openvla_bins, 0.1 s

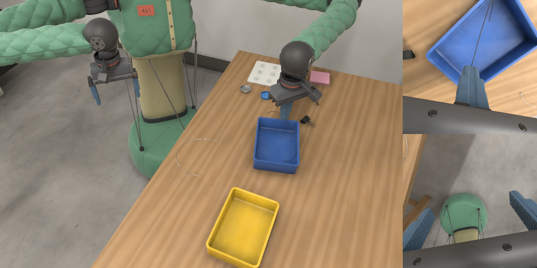R -257 -116 1012, 3 69 73, -96 22 -17, 110. L 258 -58 1019, 3 69 72, -91 32 -27, 0. Camera 841, -3 -69 -72

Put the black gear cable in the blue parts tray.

128 128 128 128 128 128 255 135 131 138 128 128 128 0
